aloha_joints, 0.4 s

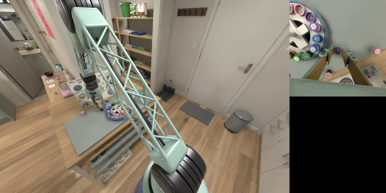R joints 1 45 101 0 34 -145, 821 -8 55, 0 0 -100, 58 81 0, 42. Torso joints 166. Base. Camera 41 150 746, 55 -54 -64, -70 -71 0
[0.010, 0.790, 1.761, -0.003, 0.594, -2.530, 0.24, 0.166, 0.000, 0.000, 0.000]

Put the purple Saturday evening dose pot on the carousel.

[0.010, 0.790, 1.763, -0.004, 0.592, -2.530, 0.12, 0.166, 0.000, 0.000, 0.000]
